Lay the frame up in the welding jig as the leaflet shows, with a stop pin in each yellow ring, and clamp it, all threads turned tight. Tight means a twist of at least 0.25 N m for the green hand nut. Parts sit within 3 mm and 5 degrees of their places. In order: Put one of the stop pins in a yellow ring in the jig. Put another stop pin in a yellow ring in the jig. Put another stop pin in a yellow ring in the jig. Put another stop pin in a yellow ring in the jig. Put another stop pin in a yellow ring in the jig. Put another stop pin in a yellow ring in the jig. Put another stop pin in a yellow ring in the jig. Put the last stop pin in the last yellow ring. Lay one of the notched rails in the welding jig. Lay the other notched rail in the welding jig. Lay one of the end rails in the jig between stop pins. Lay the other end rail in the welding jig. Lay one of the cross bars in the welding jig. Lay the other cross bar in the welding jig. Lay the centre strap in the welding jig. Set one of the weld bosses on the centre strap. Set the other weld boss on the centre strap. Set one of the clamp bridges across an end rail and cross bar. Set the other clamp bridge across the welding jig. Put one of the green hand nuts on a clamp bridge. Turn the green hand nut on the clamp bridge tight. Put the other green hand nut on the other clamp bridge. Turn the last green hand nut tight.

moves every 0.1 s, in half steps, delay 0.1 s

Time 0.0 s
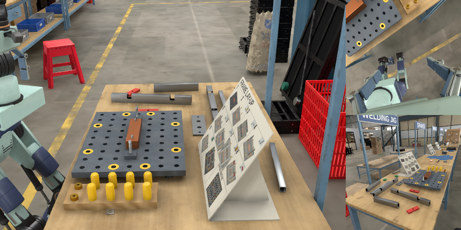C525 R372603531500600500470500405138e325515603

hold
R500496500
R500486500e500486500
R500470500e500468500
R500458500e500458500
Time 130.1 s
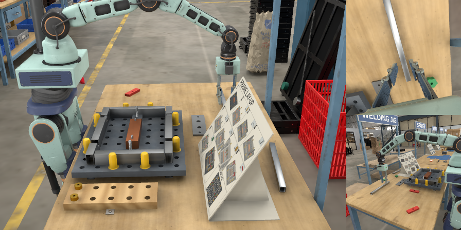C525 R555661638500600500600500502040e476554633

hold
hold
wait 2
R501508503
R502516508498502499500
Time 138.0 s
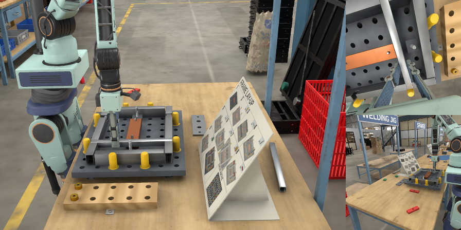C525 R449654536500600500501500400032e439510583

hold
R500490500
R499476502500500500525
R499450502
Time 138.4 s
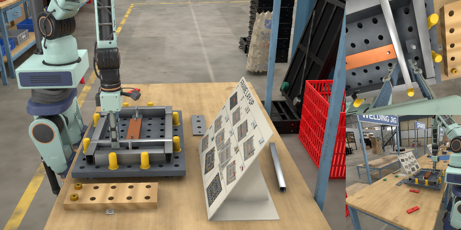C525 R449652536500600500501500400032e438508584

R500426500
R500408500
R500400500
R500396500
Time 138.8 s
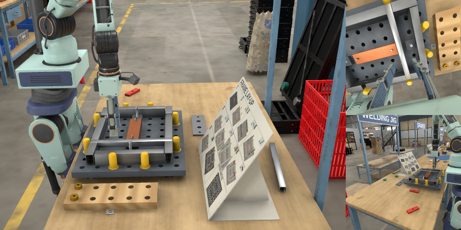C525 R449635536500600500501500400058e430498594

R500400500
R500418500
R500438500
R501462498
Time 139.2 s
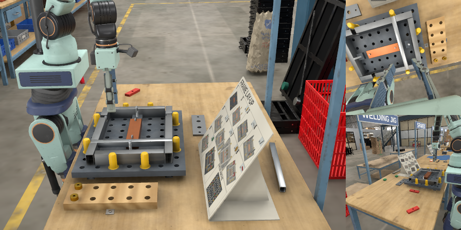C525 R449617536500600499501499400058e423493601

R501482498
hold
hold
R500500500
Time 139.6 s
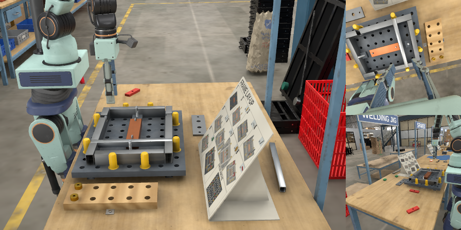C525 R449612536500600500501500400057e420491602

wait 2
R500508500e508510503
R500522500e508524503
R502536501e503536502
R500546500e501542498
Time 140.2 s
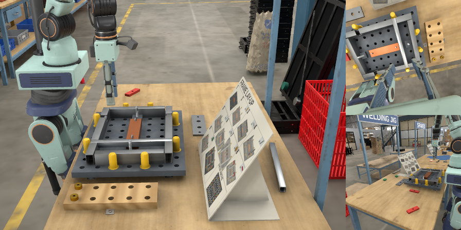C525 R449615536500600500501500400057e421496603

R500552500e505546496
R500550500e504544498
R500542500e500542500
R500538500e497540501
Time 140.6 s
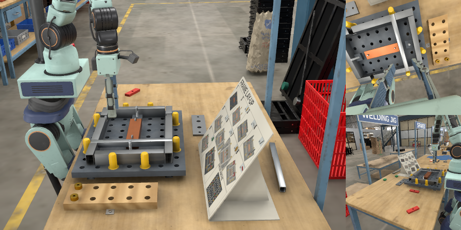C525 R449626536500600500501500400058e422505602

R500540500e497540501
R500540500e500540500
R500540500e500540500
R500540500e500540500
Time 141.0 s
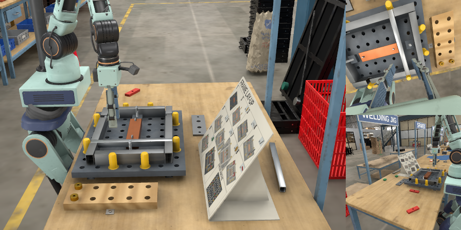C525 R449635536500600500501500400058e422514602

R500532500e496538502
R500520500e494530505
hold
hold
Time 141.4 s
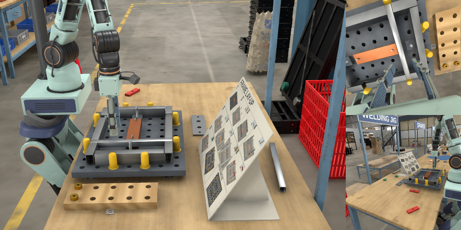C525 R449641536500600500501500400058e421520603

hold
hold
hold
R504490505
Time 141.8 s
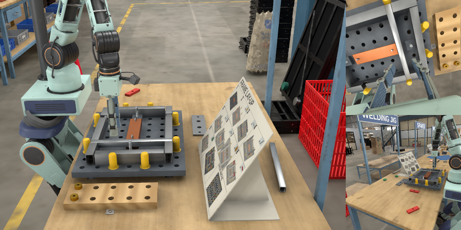C525 R449640536500600500501500400058e421520603

R514480515498496499500
R540478530495486497500
R566484546491474492500
R590490556485462490500
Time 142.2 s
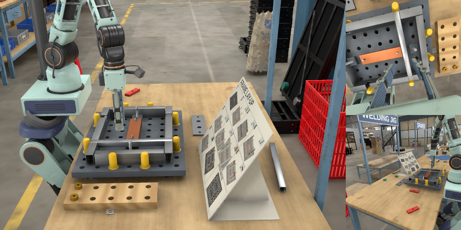C525 R457636542503600496512496401058e417518608

R603492559481454489500
R611496560478450490500
R611498558477450491500
R611500558475452495500
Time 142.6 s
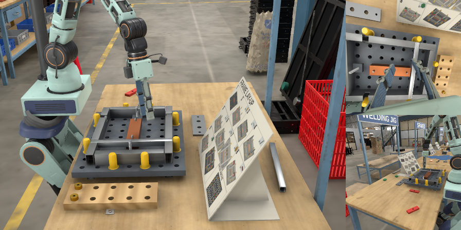C525 R481635555514598484545479413057e417517614

R611502558472452498500
R611506558470454501500
R612510553466456503500
R613516547461458507500e575540571
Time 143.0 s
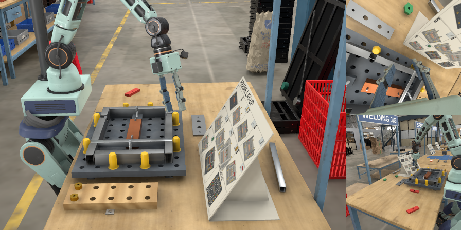C525 R502636566520593470569465437058e423519620

R616522539455458508500
R620526530452458513500
R618526516451462515500
R620526503453464519500
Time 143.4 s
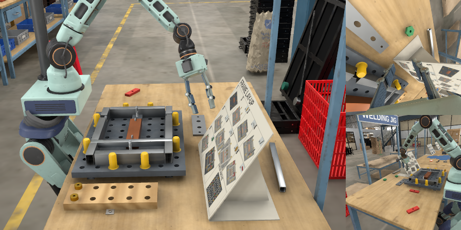C525 R528641574526581448587457476058e441531637

R621526491456464521500
R619526476460466523500
R614526465462470523500
R610526450468474522500
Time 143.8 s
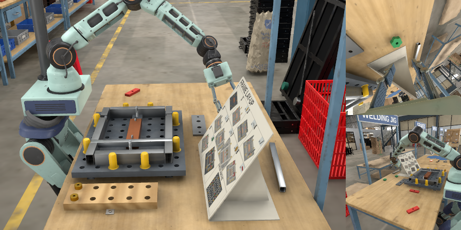C525 R558647572529565430595474515058e464559644

R605528437474478521500
R592534420480482515500
R575538416486488510500
R551538426492492504500
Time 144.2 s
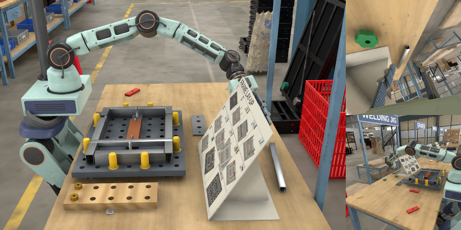C525 R578654558530557424595490530058e476584629

R530538443
R514528466498498499500
R506516485
hold
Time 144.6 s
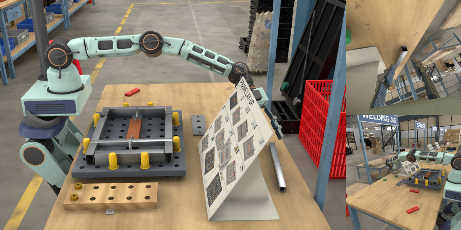C525 R583661550531556423594492532058e478596621

R499500497
hold
hold
hold
R499508497
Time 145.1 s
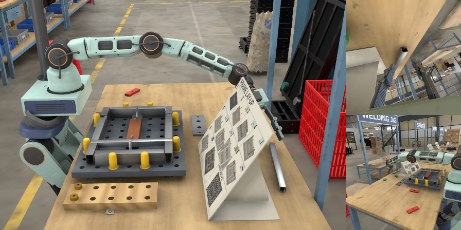C525 R583661550531556423594491532058e478596621

R501518496500502500500
R502530497
R504536498
R503528499
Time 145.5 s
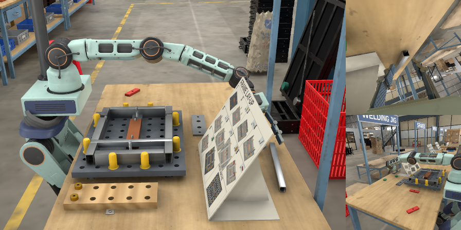C525 R583666550531556423595491531058e478603619

R501514498
R500504500
hold
hold
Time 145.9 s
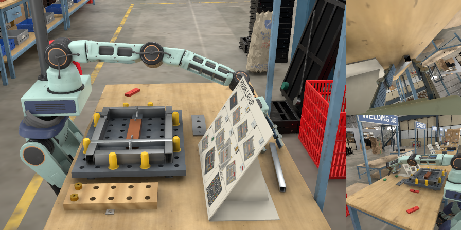C525 R583668549531556423595491531058e478605618

R502500501500500500460
R500500500500500500460
R500500500500500500460
R502500501500500500460
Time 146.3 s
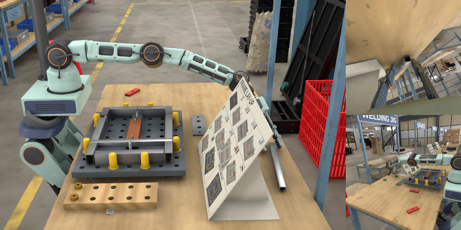C525 R583668550531556423594491532039e478605618

R498502499500500500470
hold
hold
R500506500501500503500
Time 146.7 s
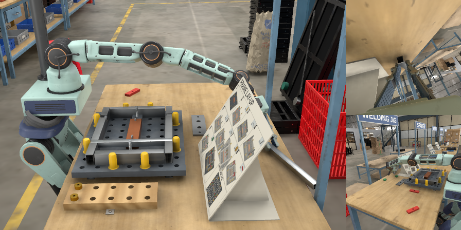C525 R583667550531556423594491531020e478604618

hold
hold
hold
hold
R497506508
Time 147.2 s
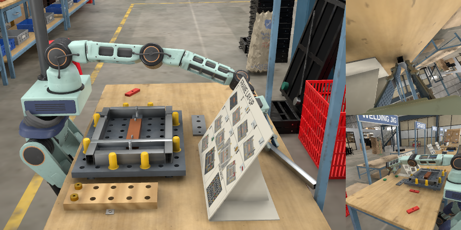C525 R583667550530556423595492531020e478606618

R493506517
R487506537
R482504553
R480502567
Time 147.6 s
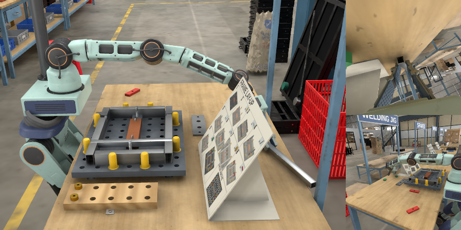C525 R582668553530556423595492531020e478601622

R478500567
R478500567
R479500566
R480500564e487484557
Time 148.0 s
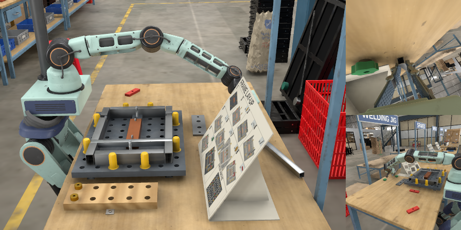C525 R577668569531556423595491531020e476591638

R479500566e484484557
R476500566500498500500e485478553
R474500565
R472500565499496502500
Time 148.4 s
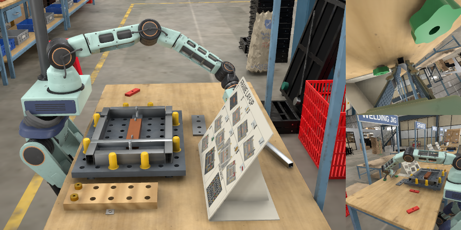C525 R573668581531556423594491532020e474588647

R470500564501496503500
R467500562501494503500
R464500563501494503500
R464500563501492503500
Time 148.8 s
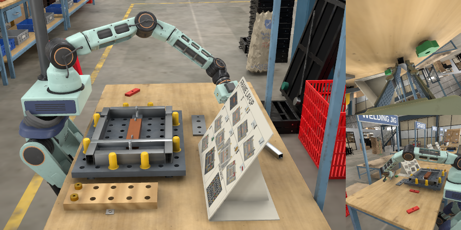C525 R566668595533556424593492535020e468582658

R461500563501490503500
R458500561499488504500
R455500561499488504500
R453500557499488504500
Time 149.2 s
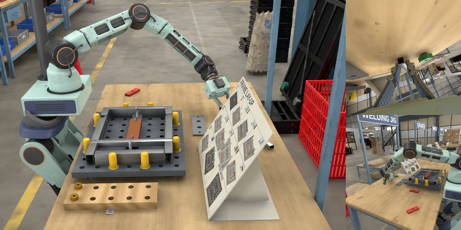C525 R556668610539556427590495544020e458574672

R451500556499486504500
R450500555499484504500
R447500556499484504500
R450500551498486503500
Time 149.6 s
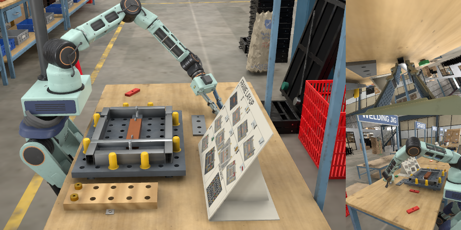C525 R545668623546557432584497555020e447568682

R459500542496486502500
R472500529496490502500
R483498517
R492498509497498501500
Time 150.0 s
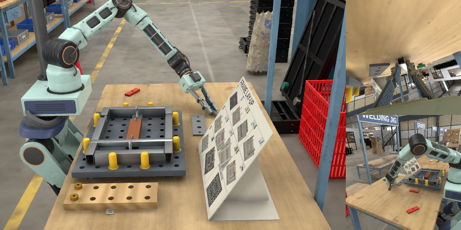C525 R537668631551557436578500562020e439567687

hold
R500500500500500500500
hold
hold
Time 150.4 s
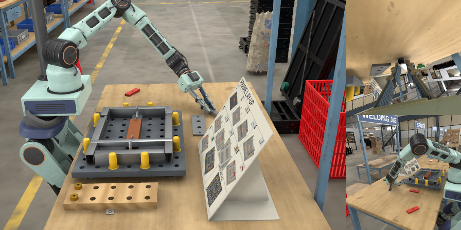C525 R537668631551557435578500562020e439567687

hold
R498500499500500500513
hold
R500500500
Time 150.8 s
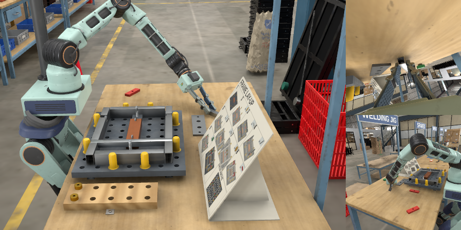C525 R537668631551556435578500562031e439567688

hold
R500496500
R500490500
R500484500
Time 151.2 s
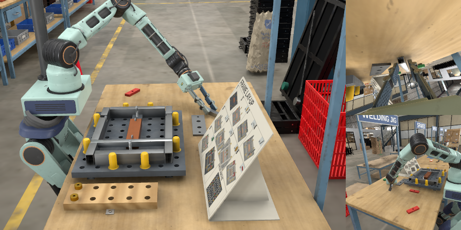C525 R537667631551556435578500562033e439566687

R500480500
R500482500500500500507
R502488501
hold
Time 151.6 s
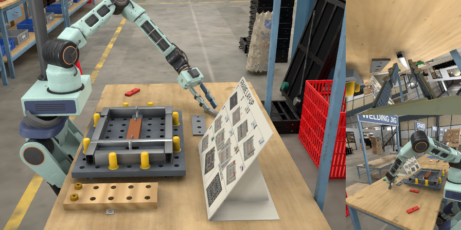C525 R537663631551557435578500562040e438563686

R500498500
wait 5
R500498500
R500486500e497490505
R500470500e497474505
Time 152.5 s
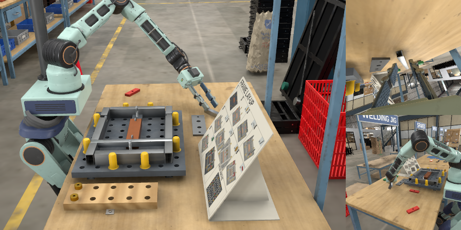C525 R537662631551556435578500562040e438562686

R499458502e499460502
R500450500e498450496
R500454500e499454497
R501458498e500458500
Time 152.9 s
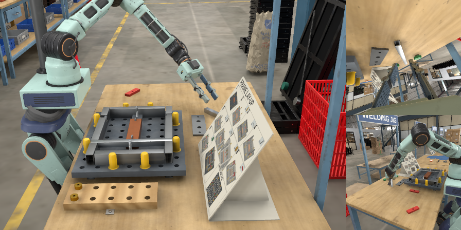C525 R537652631551557435578500562040e437552686

R501458498e500458500
R500458500e500458500
R500460500e499460502
R500460500e499460502
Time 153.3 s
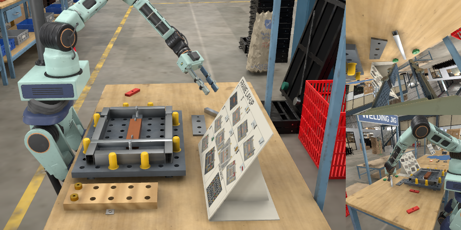C525 R537644631551557435578500562040e437545686

R500460500e500460500
R500462500e500462500
R500472500e502470504
R500488500e505486503
